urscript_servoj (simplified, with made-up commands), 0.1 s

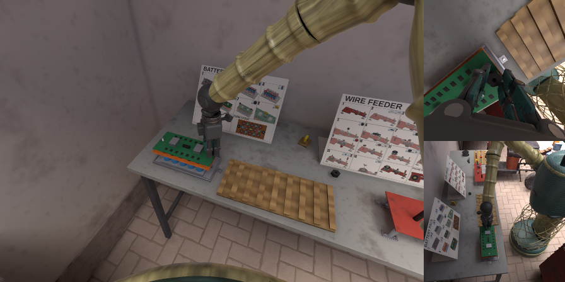R joints 131 -3 40 102 137 44 128, 656 133 115, 0 0 -100, -89 -45 0, 27. Torso joints 632. Base. Camera 131 18 666, 71 15 -69, 21 -98 0
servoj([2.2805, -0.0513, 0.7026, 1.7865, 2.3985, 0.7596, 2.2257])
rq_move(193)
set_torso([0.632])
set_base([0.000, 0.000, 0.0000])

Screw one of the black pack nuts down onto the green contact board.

servoj([2.2832, -0.0543, 0.7017, 1.7829, 2.3985, 0.7679, 2.2256])
rq_move(170)
set_base([0.000, 0.000, -0.0001])
